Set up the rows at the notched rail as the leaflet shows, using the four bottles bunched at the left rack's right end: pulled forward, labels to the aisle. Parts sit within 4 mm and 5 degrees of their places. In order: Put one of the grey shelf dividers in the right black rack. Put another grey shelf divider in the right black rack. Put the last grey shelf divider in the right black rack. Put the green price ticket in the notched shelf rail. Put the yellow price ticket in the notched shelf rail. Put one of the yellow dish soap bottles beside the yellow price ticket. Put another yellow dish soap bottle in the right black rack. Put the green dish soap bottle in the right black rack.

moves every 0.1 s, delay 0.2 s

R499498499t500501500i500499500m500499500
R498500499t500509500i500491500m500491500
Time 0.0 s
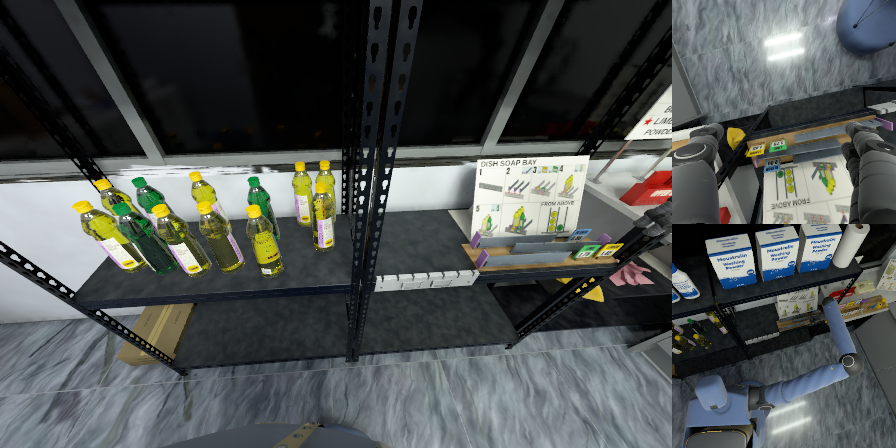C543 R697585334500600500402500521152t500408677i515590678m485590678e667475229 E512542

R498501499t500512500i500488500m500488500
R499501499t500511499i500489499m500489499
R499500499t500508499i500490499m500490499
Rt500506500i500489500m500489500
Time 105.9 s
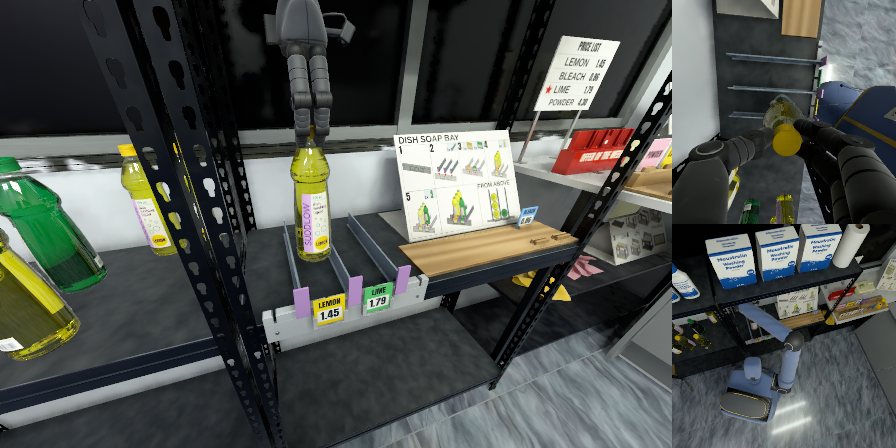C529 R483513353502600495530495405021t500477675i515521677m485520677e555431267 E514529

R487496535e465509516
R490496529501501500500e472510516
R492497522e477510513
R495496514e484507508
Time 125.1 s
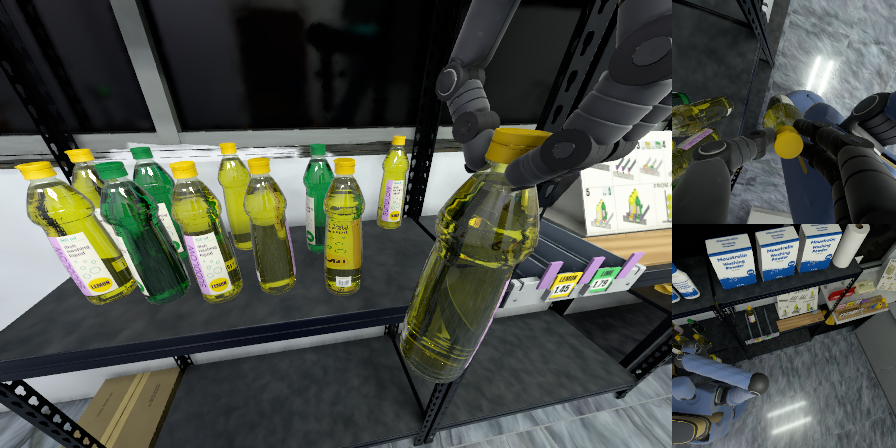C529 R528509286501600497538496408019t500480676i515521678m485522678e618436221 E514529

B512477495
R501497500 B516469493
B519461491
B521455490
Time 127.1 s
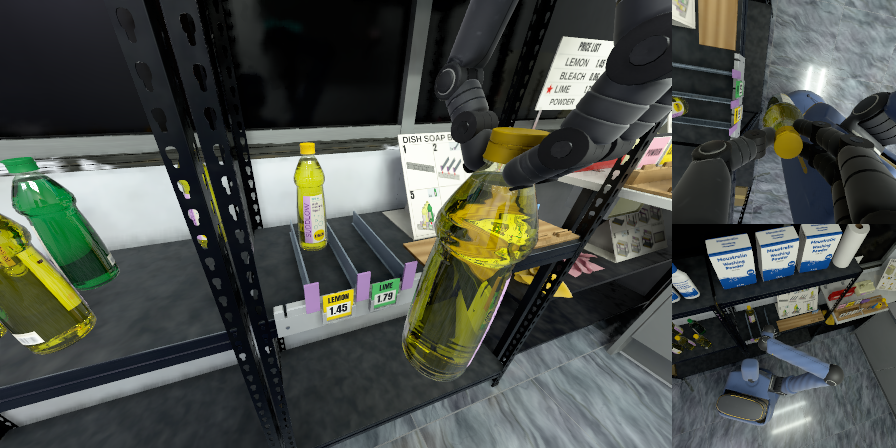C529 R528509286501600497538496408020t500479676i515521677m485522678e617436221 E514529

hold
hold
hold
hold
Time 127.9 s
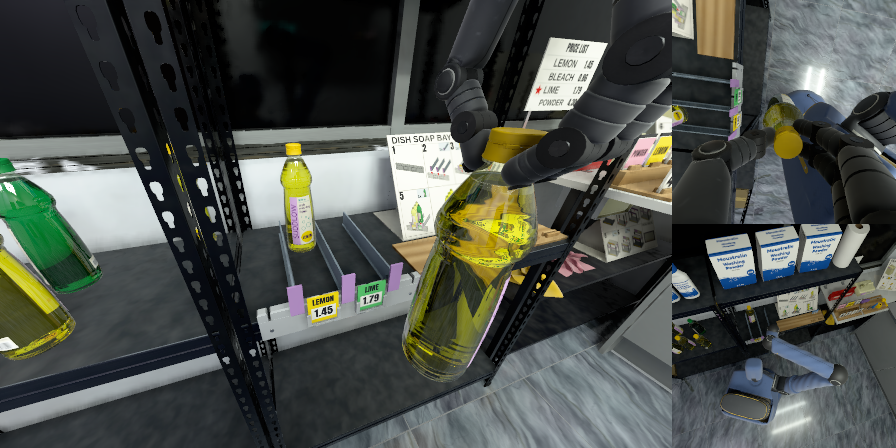C529 R528508287501600496538496407020t500479676i515521677m485522678e617436221 E514529

R480495511499509499500
R474494515499512499500
R468493519499514500500m500481492e477493526
R465493521500515500500e475494528
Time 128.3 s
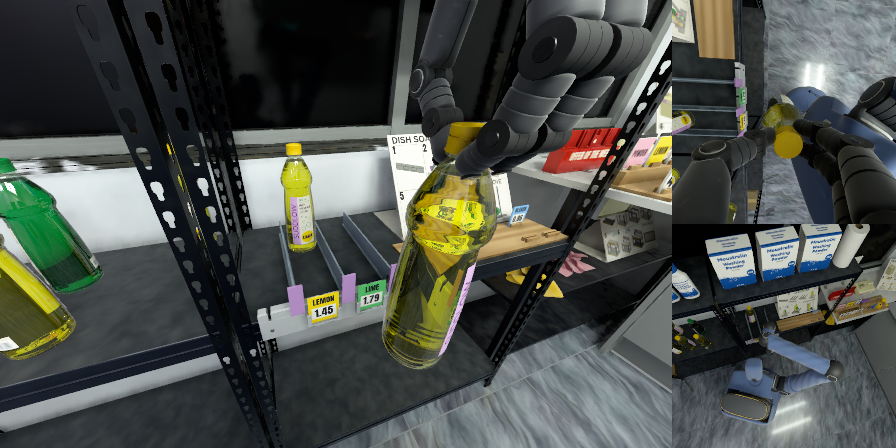C529 R519508292502600495525495403020t500479676i515521677m485522678e610433230 E514529

R464493522500516500500e469492521
R463493523499517500500e465491515
R466492525499517500500e466493517
R469493527500516500500e471496523
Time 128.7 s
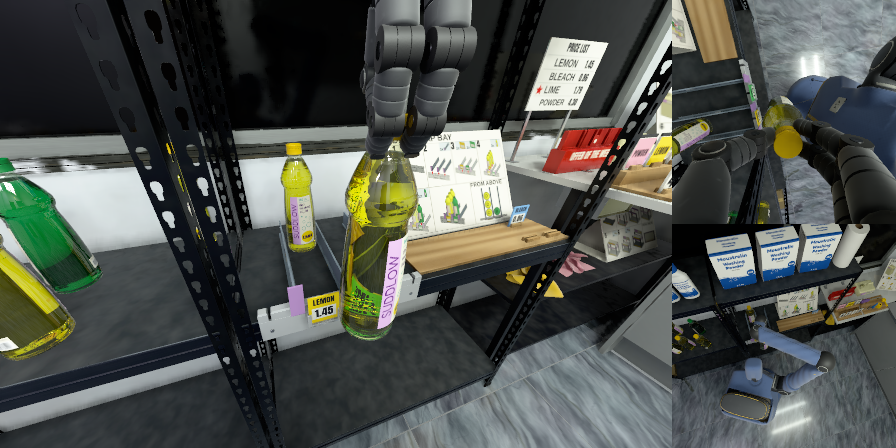C529 R505506302501600493502493400019t500479676i515521677m485522678e596429240 E514529

R474495528500514500500e475499524
R479496528500513500500e476498515
R484496527500512500500e477497506
R487497526501511500500e480498508
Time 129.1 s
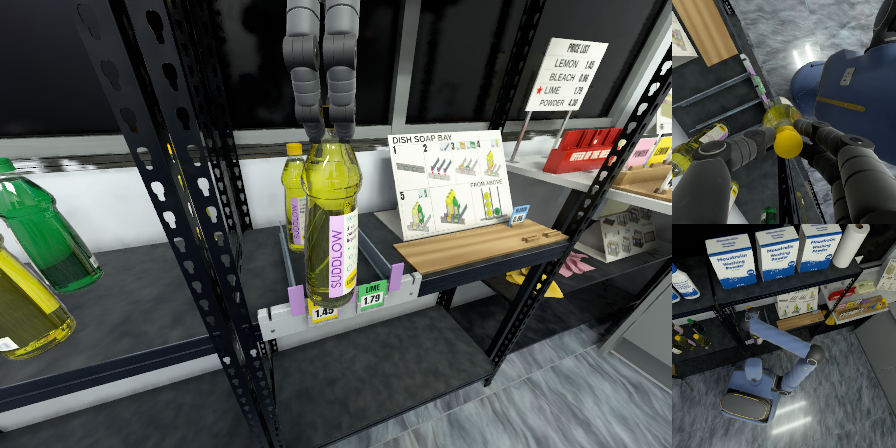C529 R494505314500600492480492402019t500479676i515520677m485522677e583428248 E514529

R489500525501509500500e486502515
R490503525501508500500e490504519
R491505523501506500500e492505520
R492506522501505500500e493506520
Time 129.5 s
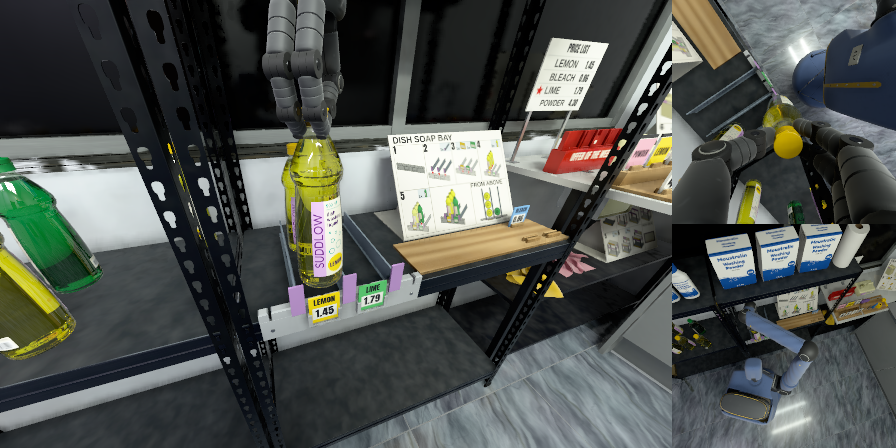C529 R489507325499600492466492406019t500479676i515520677m485522677e576428255 E514529

R492507522500505500500e492506519
R491508523500504500500e489506519
R490506524501504500500e487506518
R490503525501504500500e485505516
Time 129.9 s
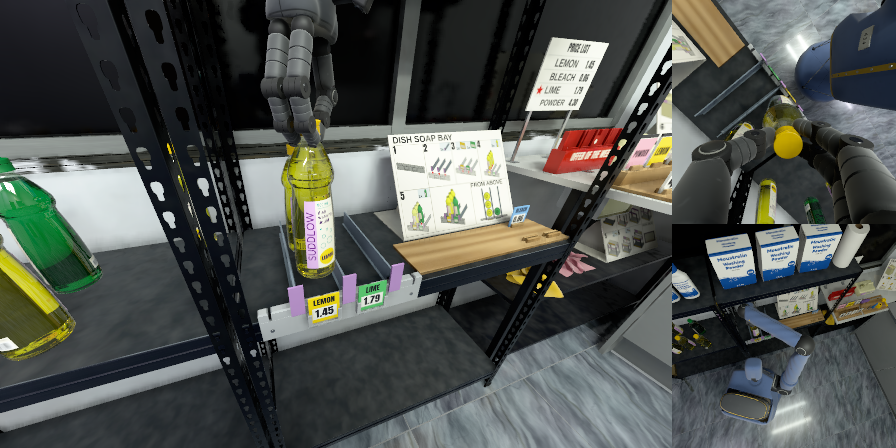C529 R487510334499600492460492409019t500479676i515520677m485522677e573430261 E514529

R491499524500504500500e483504513
R492498522500504500500e483503511
R493498518501503500500e486503508
R494497513501502500500e489502506
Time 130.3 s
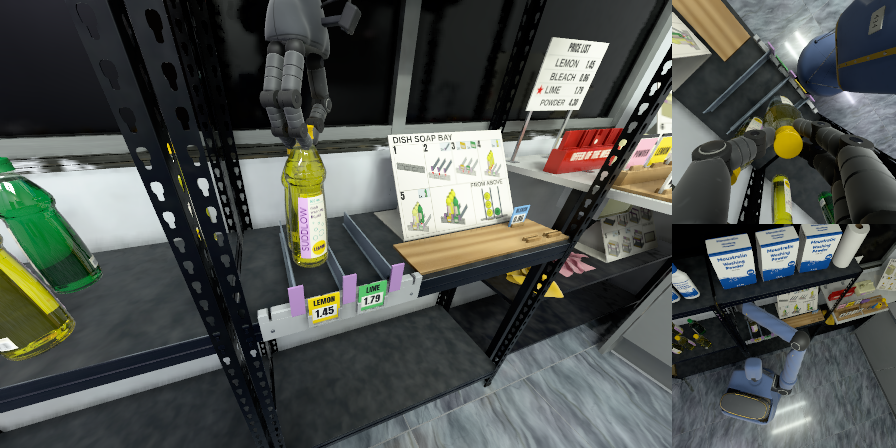C529 R483513346498600492454492412019t500479676i515520677m485522677e565432269 E514529

R496496508e491502504
R497496505500501500500e494501503
R498496502e496500501
Re498500500
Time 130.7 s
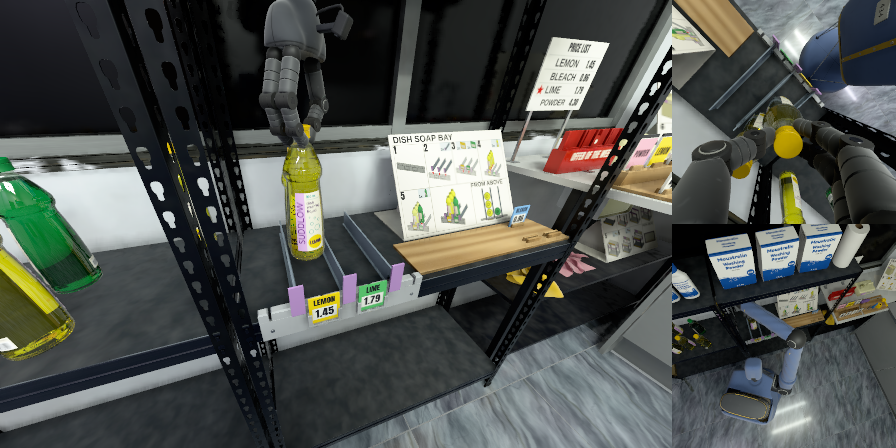C529 R482513350498600492452492413019t500479676i515520677m485522677e561433271 E514529

hold
hold
hold
hold
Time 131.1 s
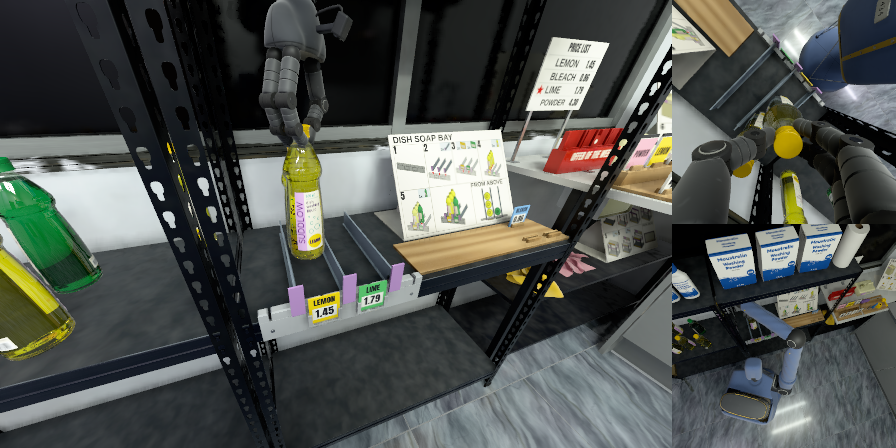C529 R481513350498600492452492413019t500479676i515520677m485522677e561433272 E514529

hold
R500496499
hold
hold
